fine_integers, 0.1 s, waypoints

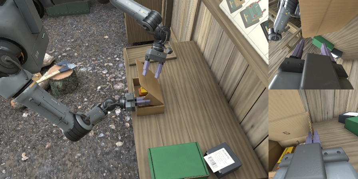R 551 -110 126, 100 -4 0, -4 -100 -3, 6. L 573 -58 274, -34 -59 -73, 89 4 -45, 61. Base. Camera 444 -751 989, 4 65 -76, 99 -11 -5
55101,-11007,12606,22183,-753,22126,640,57322,-5751,27383,17901,21693,-10980,6074,0,0,0

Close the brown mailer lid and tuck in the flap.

55188,-11101,12605,22190,-787,22112,0,58273,-6258,25983,18983,21429,-9937,6074,3,-3,-2
